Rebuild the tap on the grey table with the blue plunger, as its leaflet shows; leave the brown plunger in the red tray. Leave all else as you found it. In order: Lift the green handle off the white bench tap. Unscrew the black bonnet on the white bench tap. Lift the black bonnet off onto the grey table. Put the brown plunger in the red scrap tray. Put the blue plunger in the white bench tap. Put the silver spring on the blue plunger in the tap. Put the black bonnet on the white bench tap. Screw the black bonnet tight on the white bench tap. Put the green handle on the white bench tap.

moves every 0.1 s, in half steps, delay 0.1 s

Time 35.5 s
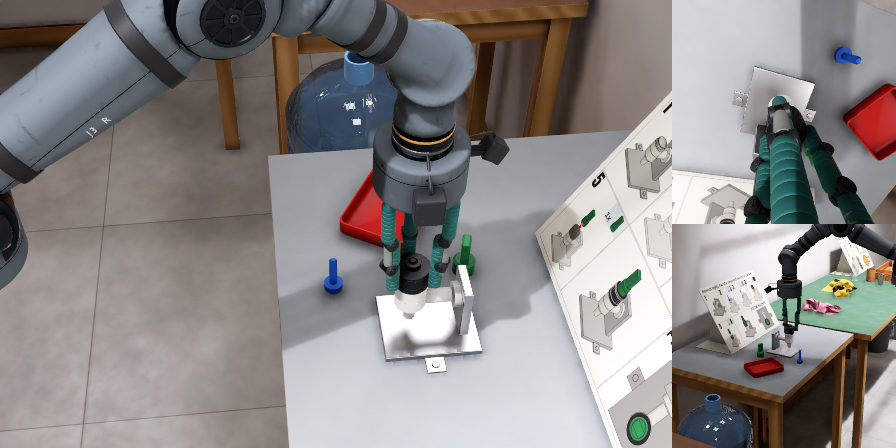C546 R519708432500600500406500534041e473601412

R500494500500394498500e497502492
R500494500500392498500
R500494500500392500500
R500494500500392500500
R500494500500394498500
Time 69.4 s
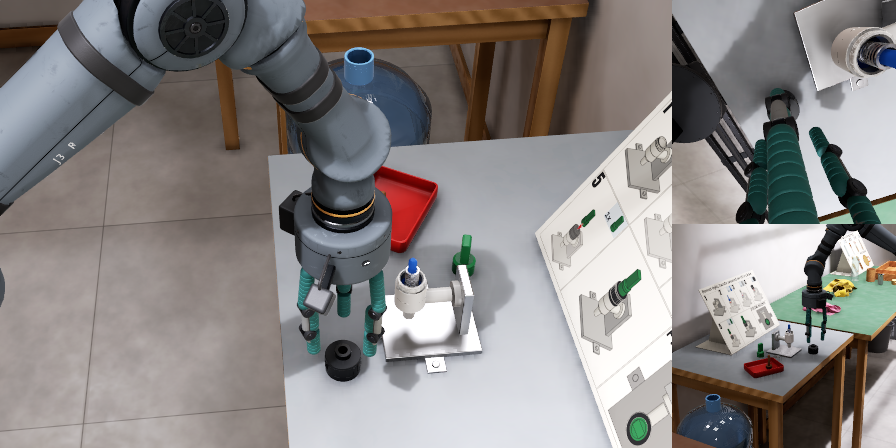C546 R498718417499600500589501546058e467596402

hold
R500514500
R500530500
R500540500
R502540500
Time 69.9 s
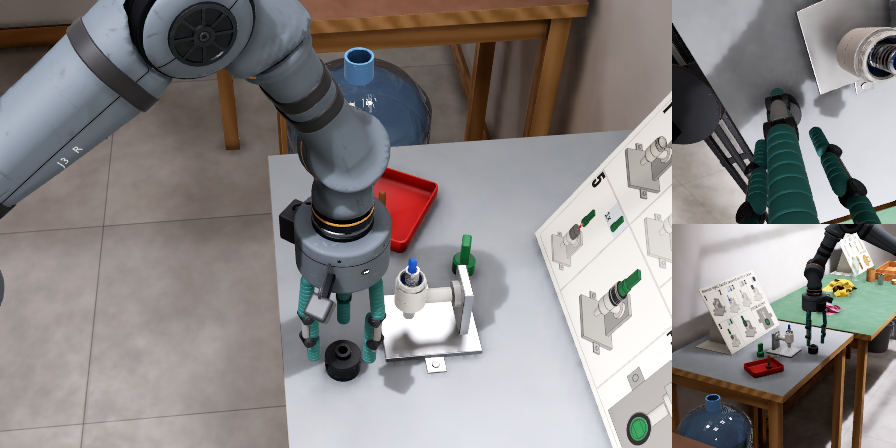C546 R498722417500600500589501546058e469599403

R500538500
R500532500
R500520500
hold
hold
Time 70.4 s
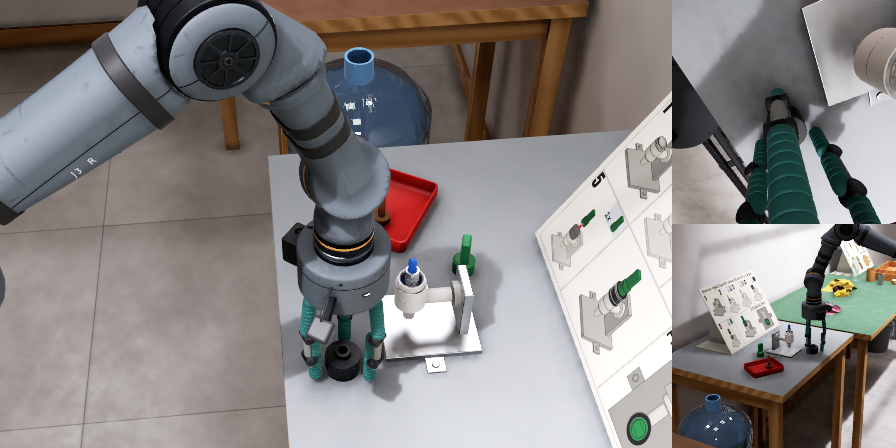C546 R499731417500600500589501546058e472605404

R500498500500500498477
hold
hold
hold
hold
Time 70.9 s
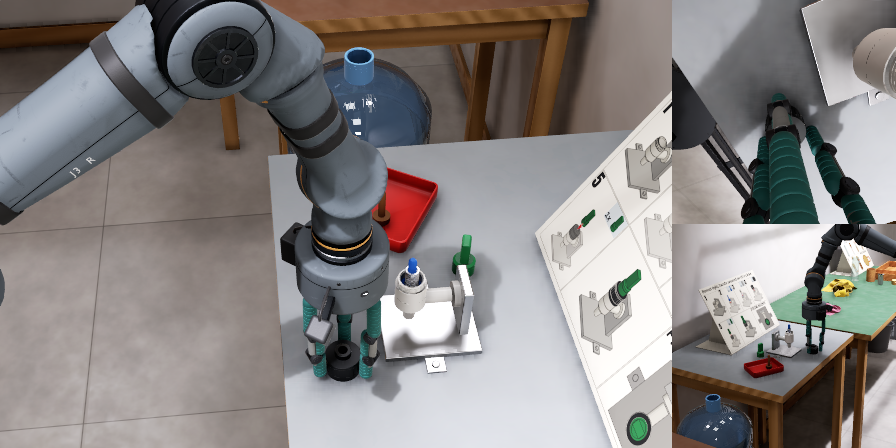C546 R499730417500600500589500546043e472605405

hold
hold
R500500500500500502492
hold
hold
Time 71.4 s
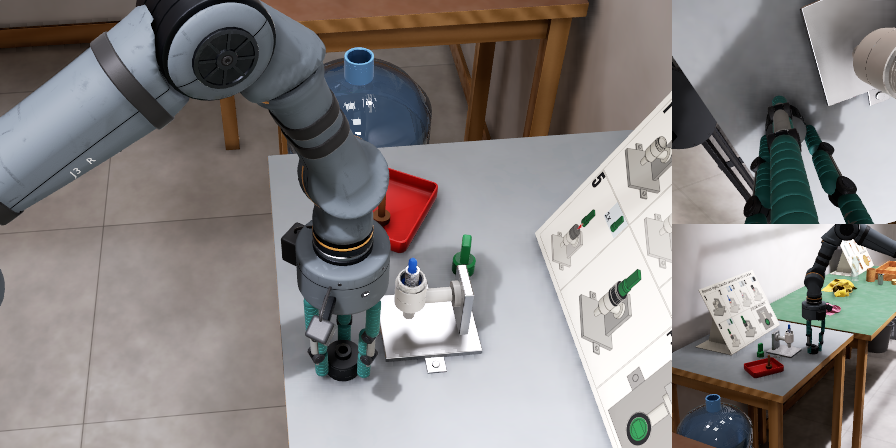C546 R499730417500600500589501546041e472605404

hold
hold
R500486500
R500466500500496500500
R498442498500486500500
R498426498500476500500
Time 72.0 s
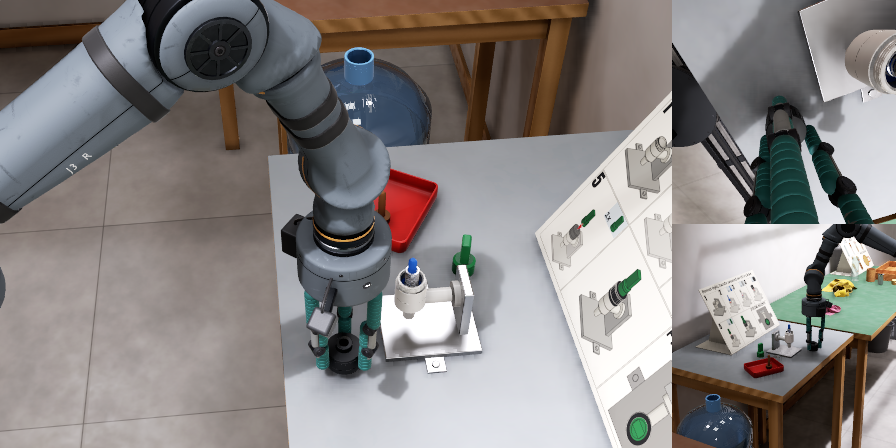C546 R499725417500600500588500548041e471602404

R500414500500470500500
R500412500500466500500
R500412500500466502500
R504418504498466502500
R519434514498466500500
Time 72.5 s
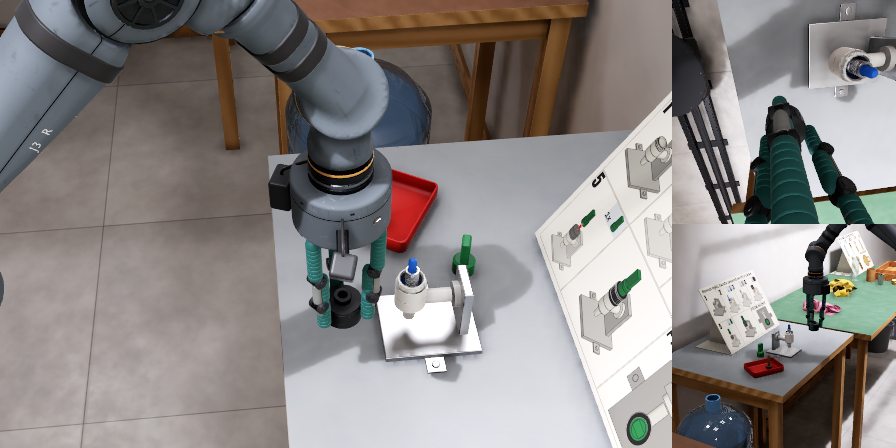C546 R499702417501600501570499571041e461588399

R534452525498466500500
R552474540500466502500
R566492549500466500500
R571502552500466498500
R564508547500468498500
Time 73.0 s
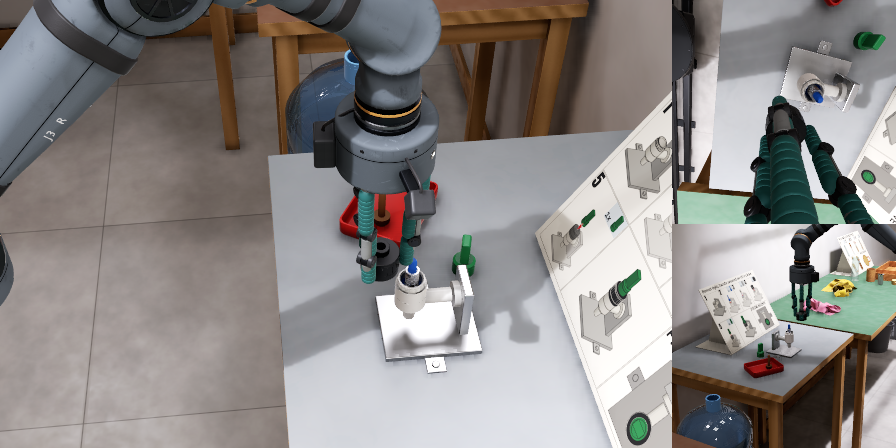C546 R511693426499600500544500590041e463589403

R543518532500474498500
R521526516502480498500
R508518505
hold
hold
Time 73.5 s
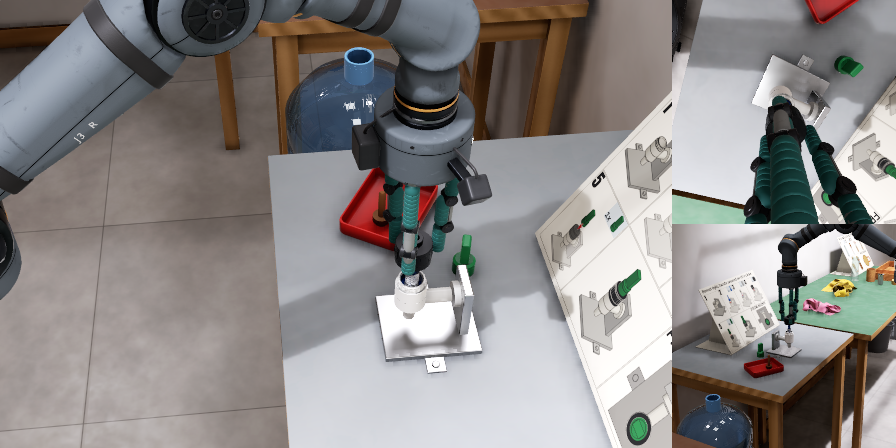C546 R519697432500600500527500596041e470598409

hold
hold
R500504500
R500508500498500500500
R500510502
R502510502
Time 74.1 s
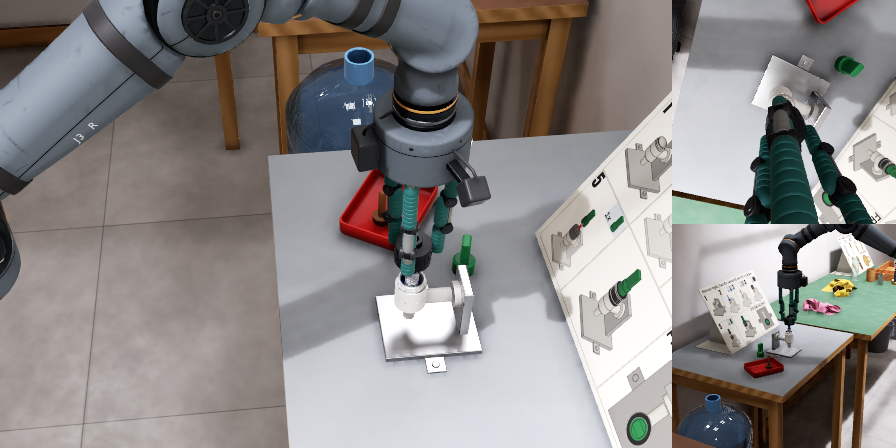C546 R519698432500600500527500596041e471598409

R500512500
R500512500
R500510500
R500510500
R500510500
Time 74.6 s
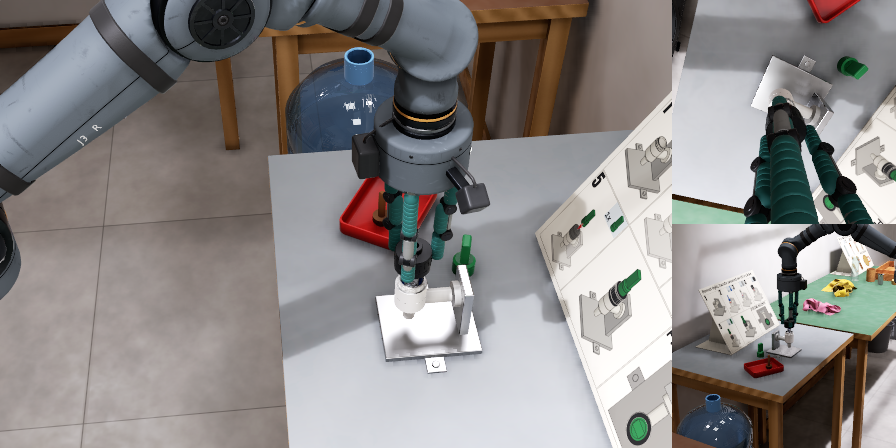C546 R519701432500600500527500596041e471600410

R500510500
R500510500
R500510500
R500510500
R500510498
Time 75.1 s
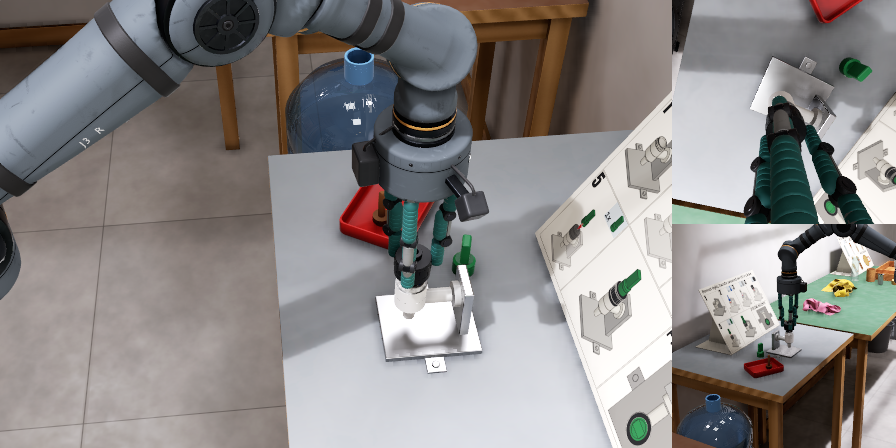C546 R519704432500600500527500596041e472601410

R500510498
R500510500
R500510502
R500510502
R500506500
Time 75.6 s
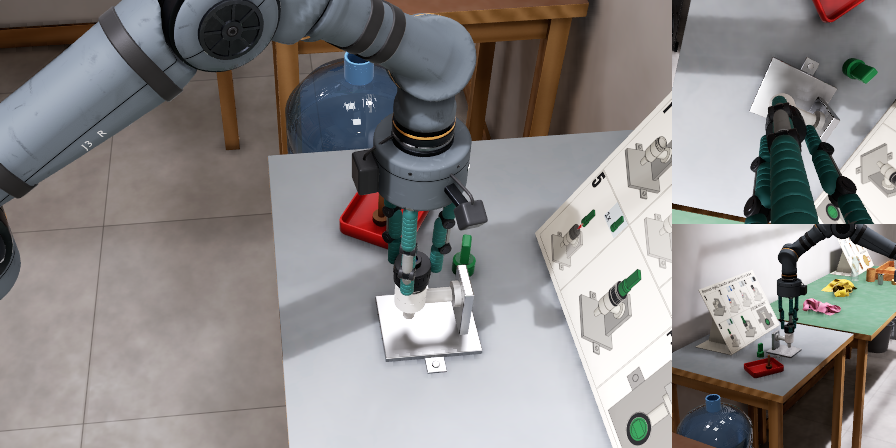C546 R519707432500600500527500596041e473603411

R500500500
hold
hold
hold
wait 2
R500502502500512500500
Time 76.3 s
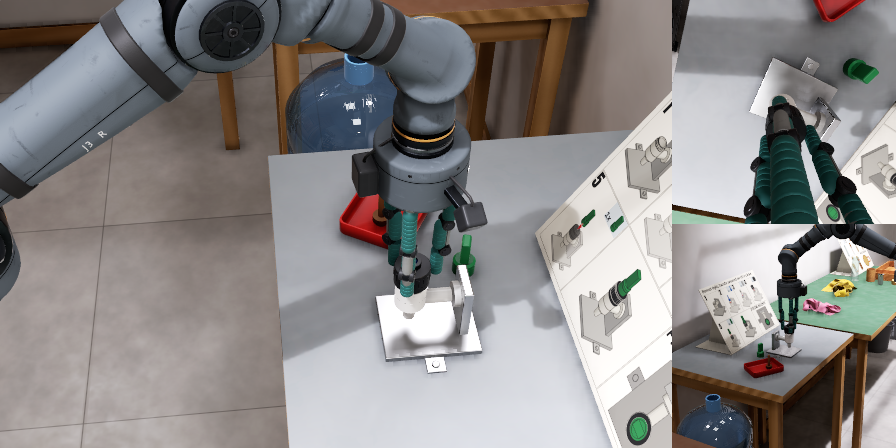C546 R519707432500600500527500596041e473603411

R500504502502532500500
R500504502502564500500
R500504502500594500500
R500504502500608500500
R500504502502612500500
